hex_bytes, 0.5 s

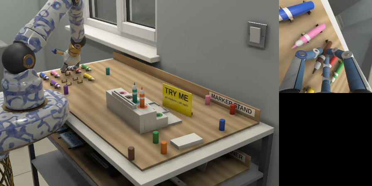R -392 563 1798, -38 72 57, 52 -34 78, 13, tips 0 -17 146, 10 5 143, -12 9 146. Base. Camera 612, -1 37 93, 100 2 0

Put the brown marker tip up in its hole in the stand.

5F46D52DD93958E900FFF8008037F382181E8167E87CF7F9800800800
